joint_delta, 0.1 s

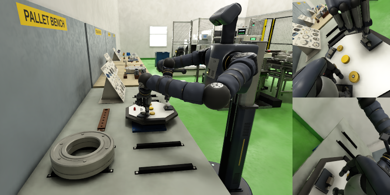R joints 73 28 -78 122 67 -63 0, 399 53 125, 21 2 -98, 1 100 2, 17, tips 15 24 124, 15 69 125, 6 43 74, -10 40 66, -21 39 60. L joints 72 46 -74 94 103 -66 -47, 522 137 87, 1 0 -100, -4 100 0, 19, tips 15 -22 125, 16 -69 126, 6 -43 74, -10 -40 66, -21 -39 60. Torso joints 691. Base. Camera 583 1007 463, -6 -94 -32, -100 7 0

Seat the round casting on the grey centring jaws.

R500500500499501500499499t500501500i500500500m500500500r500500500l500499499 L498500500498501502497496t500497500i500500500m500500500r500500499l500499500 B500500500
